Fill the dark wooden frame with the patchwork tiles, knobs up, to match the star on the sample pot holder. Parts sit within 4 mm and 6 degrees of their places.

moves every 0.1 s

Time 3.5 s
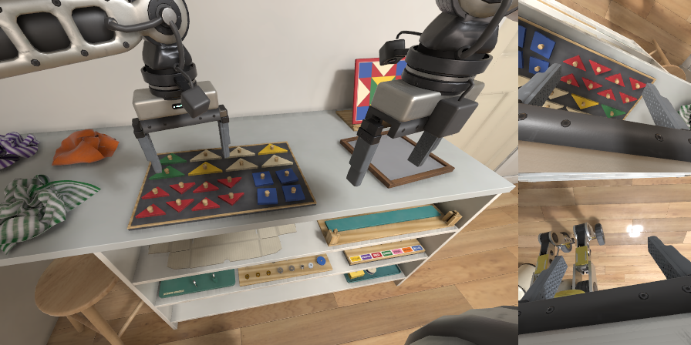C541 R548555310500600500593500536110e614510284 L470562326500600500407500463110e418513276 E479542

hold
B500500499
B500500495
B500500489
B500500484
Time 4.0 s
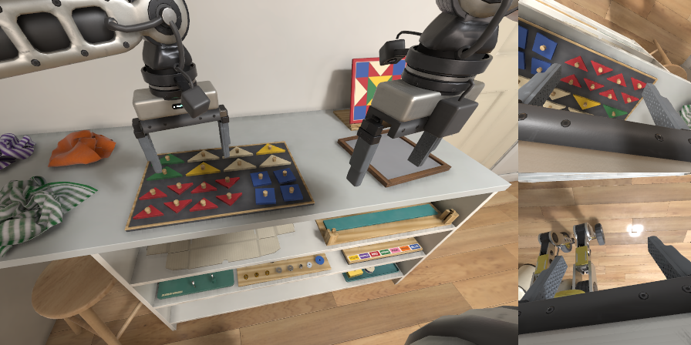C541 R548555310500600500593500537110e614510284 L470562326500600500407500463110e418513276 E479542

B500500479
B500500474
L501500500 B500500468
R501500500 B500500463
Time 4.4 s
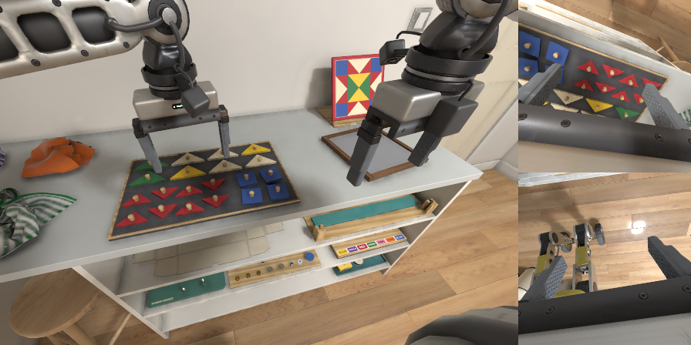C541 R548555310500600500593500537110e614510284 L470562326500600500407500463110e418513276 E479542

B500500459
B500500455
B499500451
B499500446
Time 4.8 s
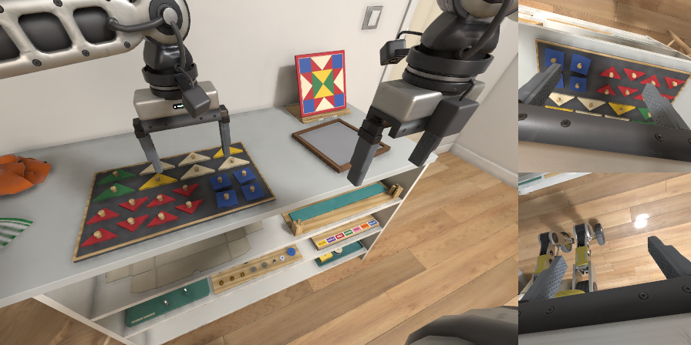C541 R548555310500600500593500537110e616511281 L470562326500600500407500463110e419513278 E479542

B500500442
B500500438
R500500500 B500500435
L501500500 B500500432
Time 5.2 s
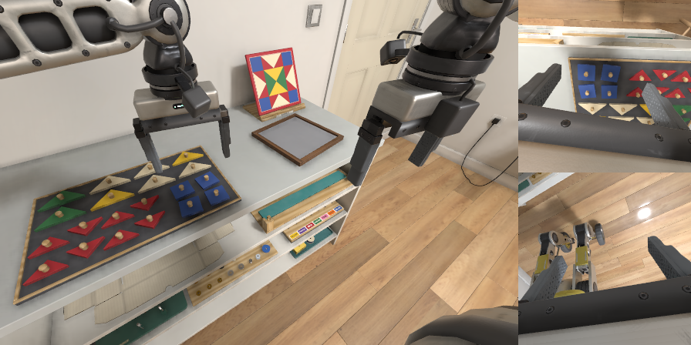C541 R548555310500600500593500536110e615511284 L470562326500600500407500463110e418513276 E479542

B500500429
B500500426
B499500424
B499500422
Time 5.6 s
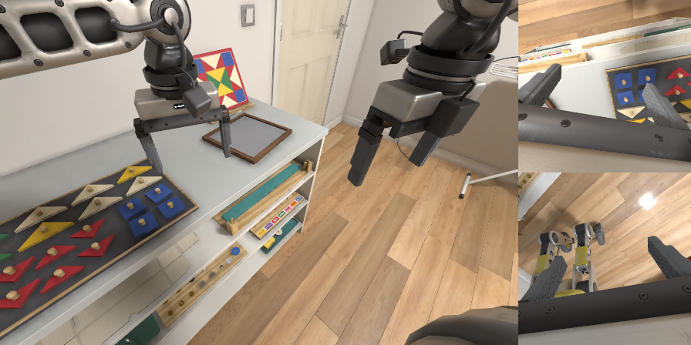C541 R548555310500600500593500537110e615511284 L470562326500600500407500463110e418513276 E479542

R501500499 B500500420
B500500418
B500500417
B500500417
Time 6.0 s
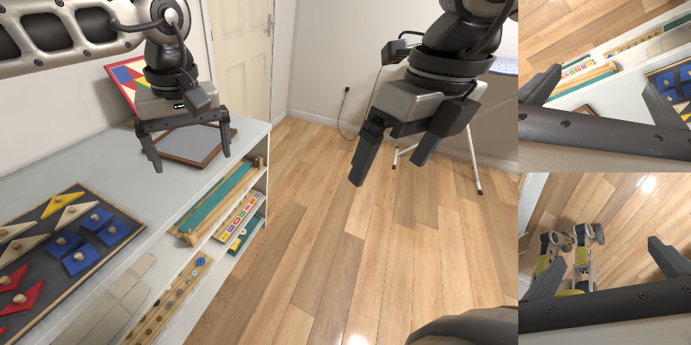C541 R548555310500600500593500536110e615511284 L470562326500600500407500463110e418513276 E479542

B499500417
B499500416
B500500416
B500500417
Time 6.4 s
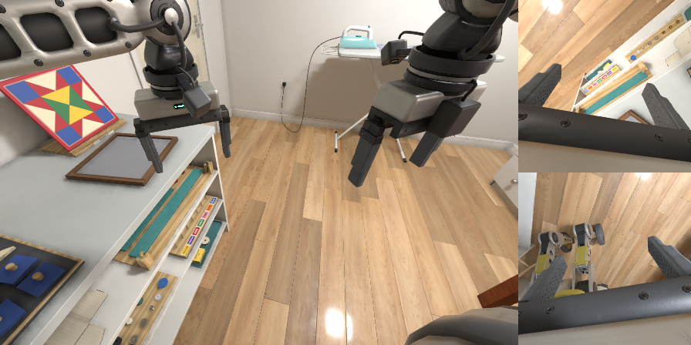C541 R548555310500600500593500537110e615511284 L470562326500600500407500463110e418513276 E479542

B500500418
B500500419
B499500421
B499500423
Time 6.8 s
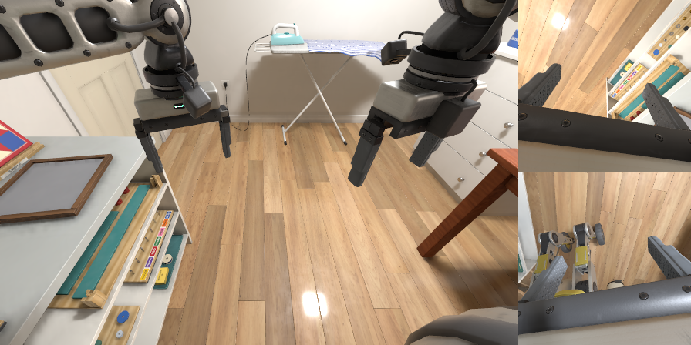C541 R548555310500600500593500537110e615511284 L470562326500600500407500463110e418513276 E479542

B500500425
B500500427
B500500430
B500500433
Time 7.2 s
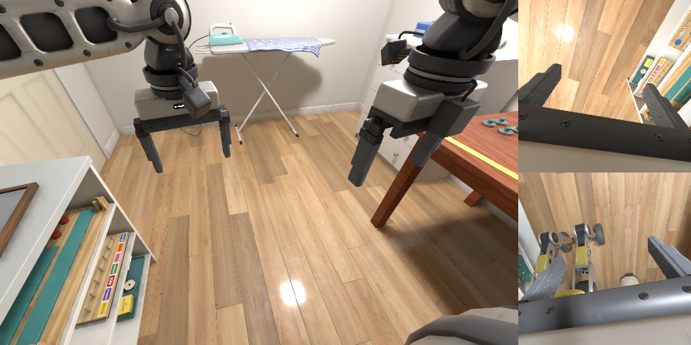C541 R548555310500600500593500537110e616511281 L470562326500600500407500463110e420513279 E479542

R499500500 B500500437
B499500440
B499500444
B500500448
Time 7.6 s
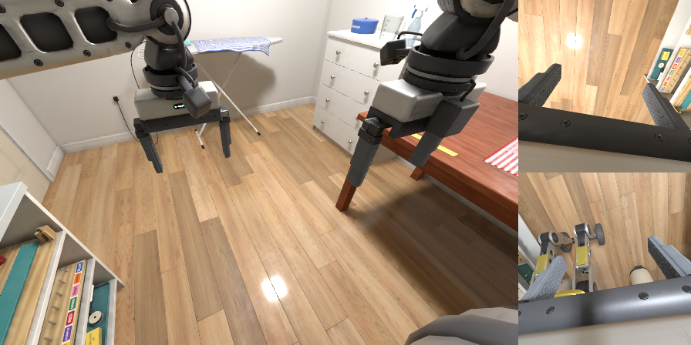C541 R548555310500600500593500537110e614511284 L470562326500600500407500463110e418513276 E479542

L499500500 B500500453
B500500457
B500500461
B500500466
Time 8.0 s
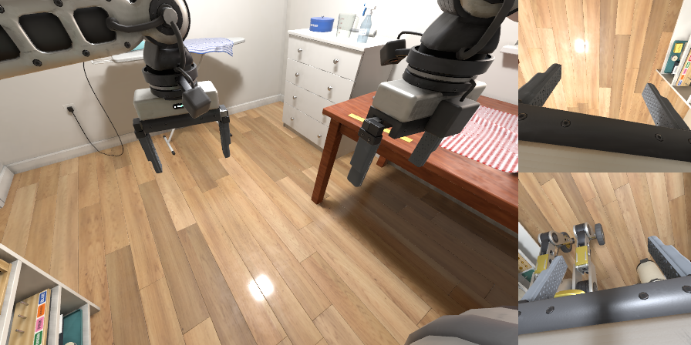C541 R548555310500600500593500537110e615511282 L470562326500600500407500463110e419513278 E479542

B500500471
B500500476
B500500481
B500500487
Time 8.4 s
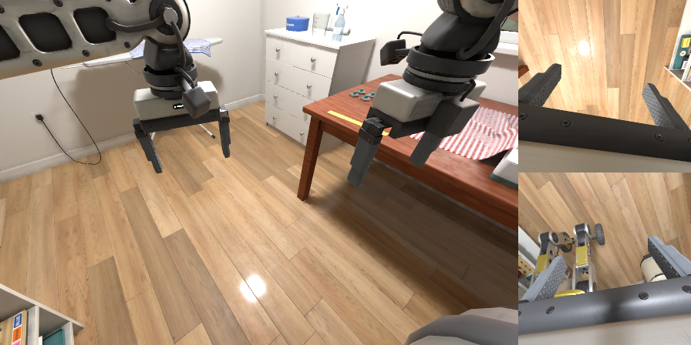C541 R548555310500600500593500537110e614511284 L470562326500600500407500463110e418513276 E479542

R499500501 L499500500 B500500492
hold
B502500503
B506500511
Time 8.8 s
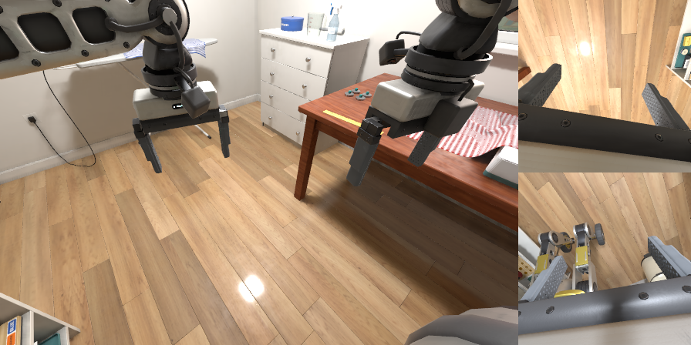C541 R548555310500600500593500537110e614510284 L470562326500600500407500463110e418513276 E479542

B511500519
B515501526
L499500500 B519501533
R499500500 B523501540
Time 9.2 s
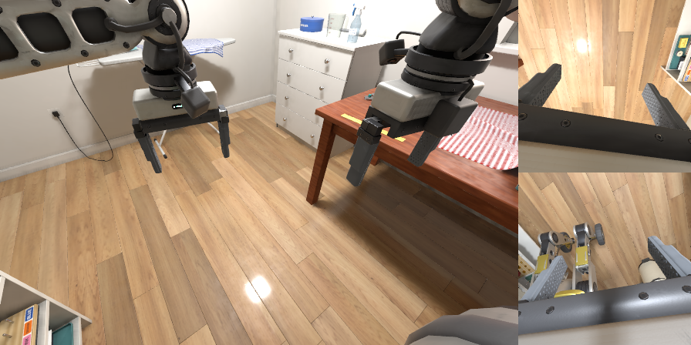C541 R548555310500600500593500537110e613510287 L470562326500600500407500463110e416513276 E479542

B526501547
R499500501 B530501553
L499500500 B533502558
B536502563
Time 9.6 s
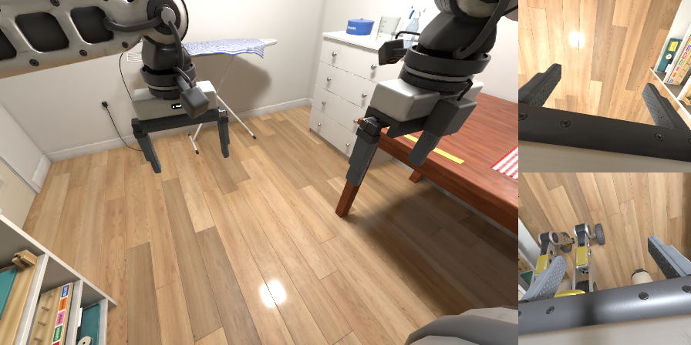C541 R548555310500600500593500537110e614510284 L470562326500600500407500463110e417513276 E479542

B539502568
B541503572
B542503575
B543503578
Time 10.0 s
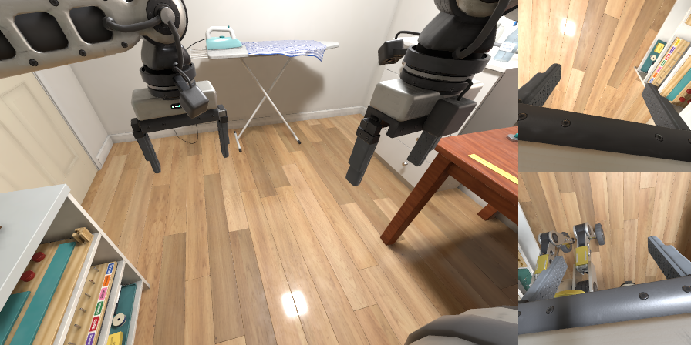C541 R548555310500600500593500537110e611510289 L470562326500600500407500463110e415513275 E479542

B545503580
R499500500 B546504581
B546504581
L499500499 B545503580
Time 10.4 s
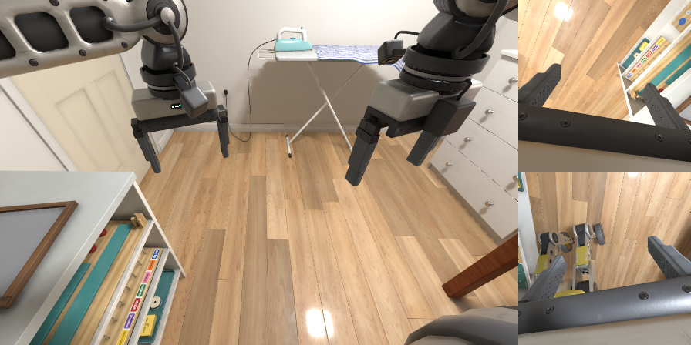C541 R548555310500600500593500537110e611510290 L470562326500600500407500463110e415513275 E479542

B545503579
B544503578
B542503575
B540503572
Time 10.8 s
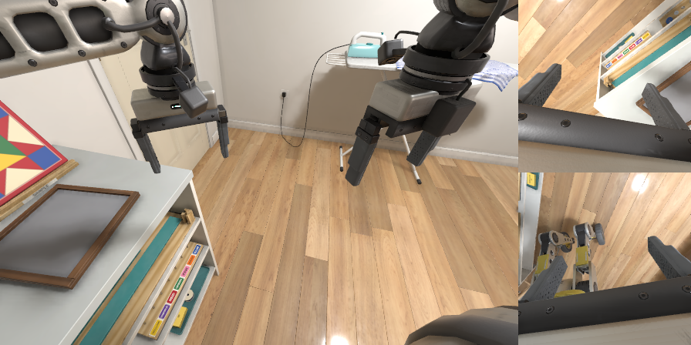C541 R548555310500600500593500537110e614510284 L470562325500600500407500463110e418513276 E479542

B539503568
L500500500 B536502564
B533502559
R501500499 B530501553
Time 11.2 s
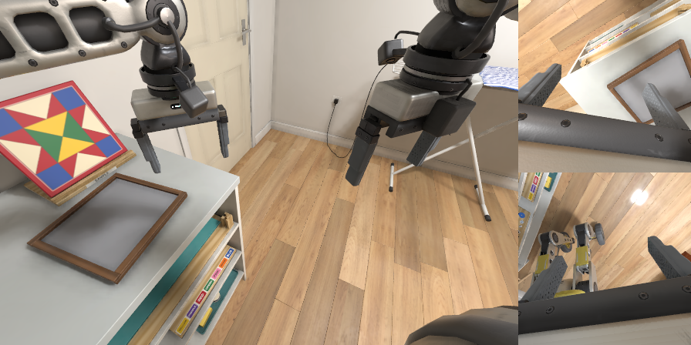C541 R548555310500600500593500537110e614510284 L470562326500600500407500463110e417513276 E479542

B527501547
L501500500 B523501540
B519501533
B514500526
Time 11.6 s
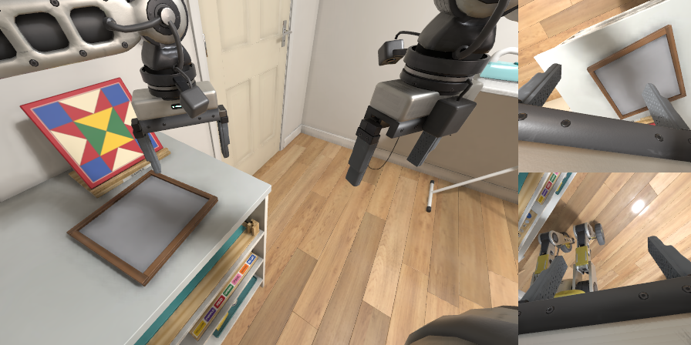C541 R548555310500600500593500537110e614510284 L470562326500600500407500463110e418513276 E479542

B510500519
R501500499 B506500512
R501500499 L501500500
hold
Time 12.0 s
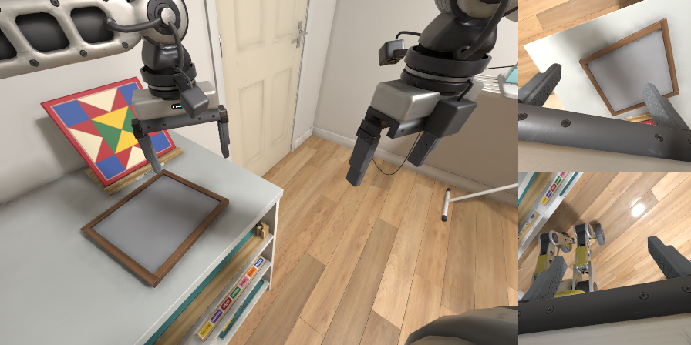C541 R548555310500600500593500537110e614510284 L470562326500600500407500463110e418513276 E479542

hold
hold
hold
hold
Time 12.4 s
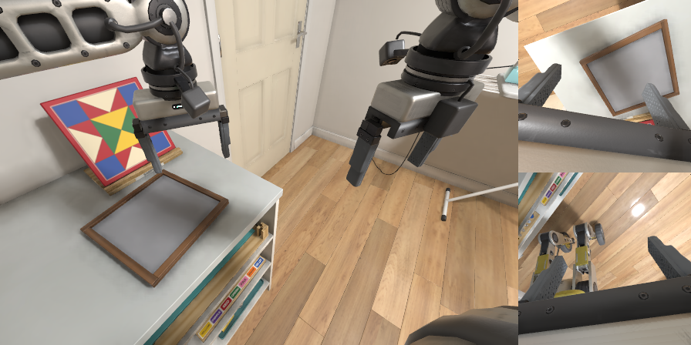C541 R548555310500600500593500537110e614510284 L470562326500600500407500463110e418513276 E479542

hold
E509501
E532503
E564506
E596509
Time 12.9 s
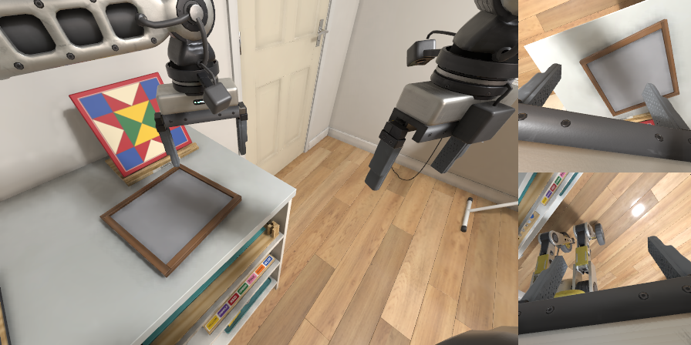C542 R557554304500600500597500525110e620510270 L482562329500600500403500474110e424513286 E485542

E622512
E636513
E638513
E626512
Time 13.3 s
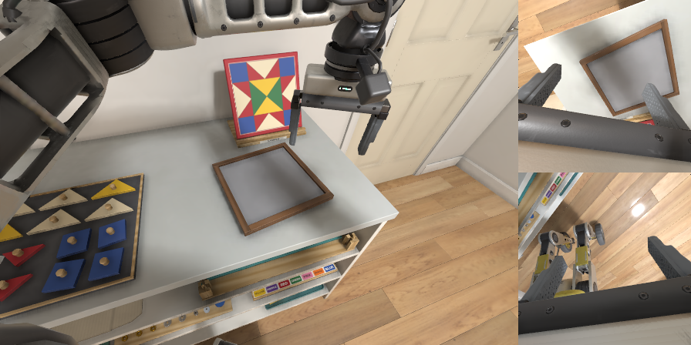C545 R589553263500600500595500470110e624509200 L538561324500600500405500530110e466512318 E518545

E601510
E566506
hold
hold
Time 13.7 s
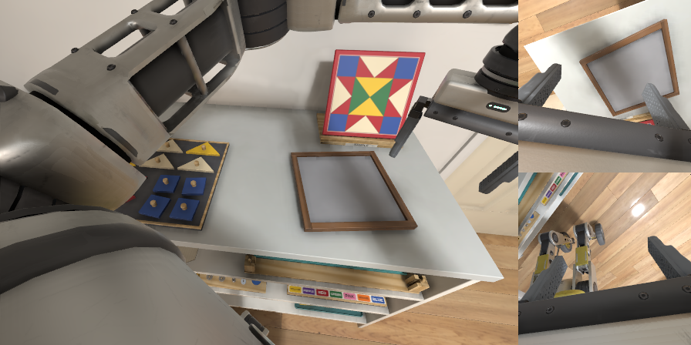C547 R595553230500600500579500438110e606508159 L568560305500600500421500562110e499511325 E538547

hold
hold
hold
hold
L498501500500500500460
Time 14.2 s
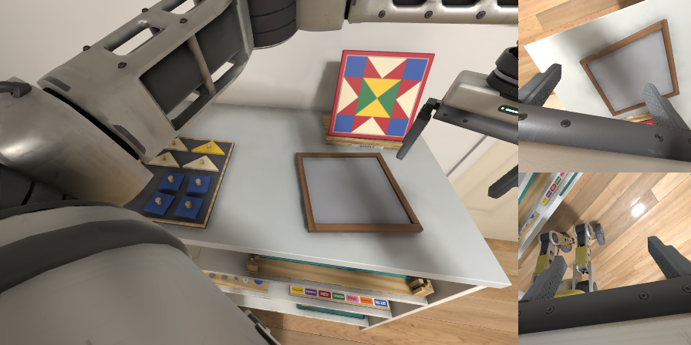C547 R595553229500600500578500437110e605508158 L569560304500600500422500563105e501511325 E539547

L488504502500498500460
L475507504500495500460
L462510507500493499460
L453513508499492499471
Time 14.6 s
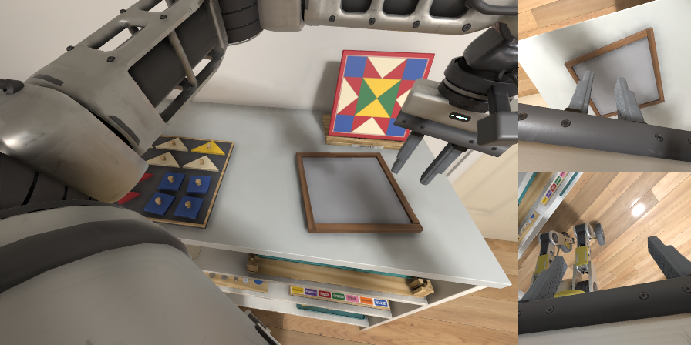C547 R595553229500600500578500437110e605508158 L556564306501600500417501556029e491512331 E539547

L450513508499492500500
L450513508499492501500
L449513508499492501500
L448512508499492501500e449505509
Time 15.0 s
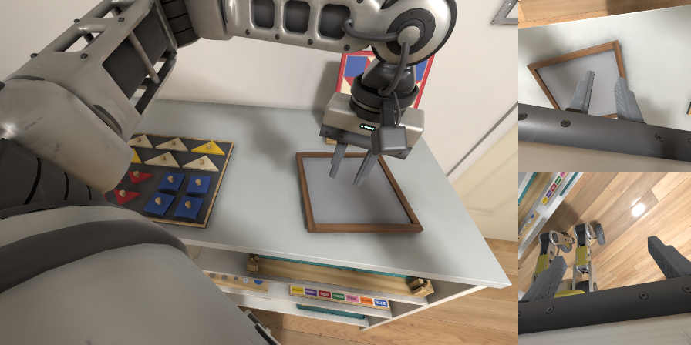C547 R595553229500600500578500437110e605508158 L534570310501600499411502545029e470515339 E539547

L449512508498491501500e447506505
L449512508498491502500e448509501
L449512508498492502500e446512497
L449512509499492502500e445511492
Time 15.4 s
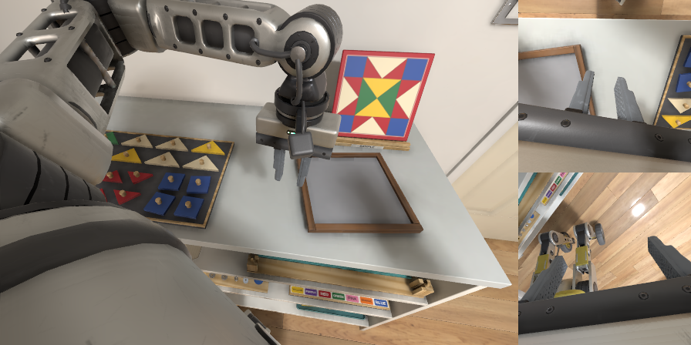C547 R595553229500600500578500437110e605508158 L511575313500600496406501533029e446519339 E539547

L449513509499492502500
L449513508498492501500
L449514507498492501500
L450514507498492502500
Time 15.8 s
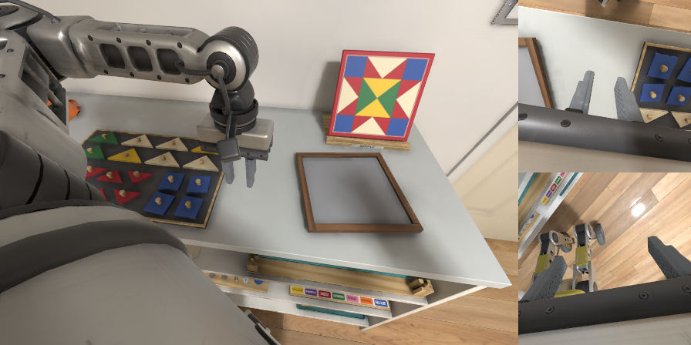C547 R595553229500600500578500437110e605508158 L488581316500600494402501521029e420526330 E539547

L450514508498492502500
L450515508498492501500
L450516508498492501500
L451516508498492501500
